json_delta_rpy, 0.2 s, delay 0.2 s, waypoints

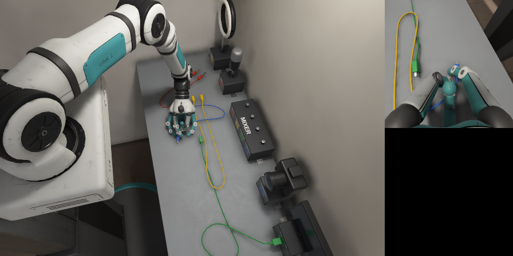R 364 229 21, -17 -73 -66, -45 66 -60, 32, tips 0 16 124, 8 -3 146, 20 28 147, 13 -17 91, -23 -8 147. Base. Camera 291 -268 936, 11 49 -87, 97 -23 0

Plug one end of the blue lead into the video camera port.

{"arm": {"position": {"x": -7.3, "y": 2.8, "z": 1.5}, "rotation": {"roll": 0.1, "pitch": -0.1, "yaw": 0.0}, "grip": 0.21, "thumb": {"thumb_x": 0.0, "thumb_y": 2.1, "thumb_z": -2.9}, "index": {"index_x": -0.1, "index_y": 0.1, "index_z": 0.0}, "middle": {"middle_x": 0.0, "middle_y": 0.5, "middle_z": 0.1}, "ring": {"ring_x": -0.4, "ring_y": -0.1, "ring_z": 1.9}, "little": {"little_x": -0.1, "little_y": -0.2, "little_z": 0.2}}, "base": {"forward": -0.3, "left": 0.6, "turn_left": 0.0}}
